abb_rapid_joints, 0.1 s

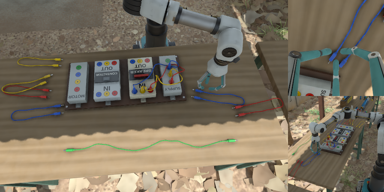R joints 104 -5 -101 68 102 -82 86, 639 161 54, 0 0 -100, 97 -25 0, 26, tips 0 -20 199, 16 10 199, -17 9 200. Torso joints 277. Base. Camera 1069 -156 876, -44 2 -90, 8 100 -2
MoveAbsJ [103.6,-4.5,-101.4,68.4,101.5,-82.1,85.6], vmax, fine, tool0;
g_MoveTo 25.7;
Set_thumb [0.0,-19.5,199.3];
Set_index [16.5,9.7,199.3];
Set_middle [-16.6,9.5,199.8];
Set_torso [276.9];
Set_base [0.0,0.0,0.0];

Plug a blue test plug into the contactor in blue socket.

MoveAbsJ [103.4,-4.1,-101.6,68.7,101.3,-81.8,85.8], vmax, fine, tool0;
g_MoveTo 26.0;
Set_thumb [0.0,-19.6,199.4];
Set_index [16.7,9.9,199.3];
Set_middle [-16.6,10.0,199.4];
Set_base [-0.1,0.0,0.0];
